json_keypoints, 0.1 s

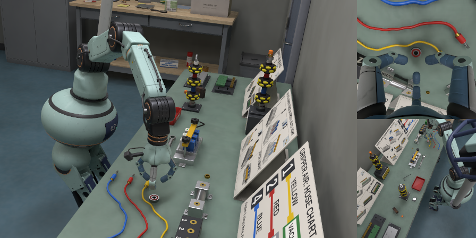R 396 -505 64, -1 1 -100, -13 99 1, 40, tips 0 -28 132, 24 14 132, -24 14 132. Base. Camera 634 -1489 755, -16 89 -42, 97 21 8
{"arm": {"points": [397.3, -506.1, 183.5, 400.3, -534.7, 63.3, 392.3, -475.5, 63.8], "thumb": [0.0, -28.0, 132.4], "index": [24.2, 13.8, 132.0], "middle": [-24.1, 13.7, 132.5]}, "base": [0.0, 0.0, 0.000]}

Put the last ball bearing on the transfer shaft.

{"arm": {"points": [397.1, -505.2, 183.8, 400.5, -534.5, 63.7, 392.6, -475.4, 63.9], "index": [24.3, 13.8, 132.0], "middle": [-24.4, 13.4, 132.4]}, "base": [0.1, 0.0, 0.000]}
